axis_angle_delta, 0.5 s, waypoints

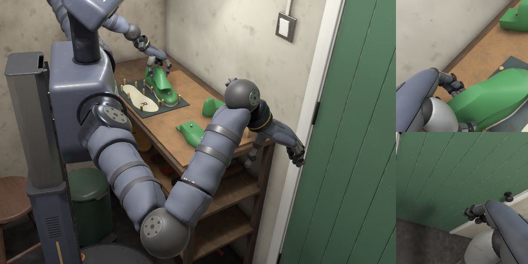R 448 -377 321, 0 0 -100, 100 0 0, 96, tips 15 -12 123, 21 106 124, 4 106 125, -13 107 122, -28 104 102. L 350 537 106, 1 -4 -100, -100 -6 -1, 44, tips 15 -18 124, 23 -77 125, 6 -76 125, -10 -43 56, -22 -42 51. Base. Camera 42 -1061 925, 25 78 -57, 96 -27 5

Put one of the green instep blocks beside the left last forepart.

right position: 0.0 0.0 0.0
left position: -0.6 4.5 -1.0; rotation: -0.03 -0.01 1.00 13.2; gripper: 1.1; thumb: 0.3 -3.4 -1.0; index: -0.2 1.9 -0.4; middle: 0.0 1.7 -0.5; ring: 0.0 0.0 0.0; little: 0.0 0.0 0.0
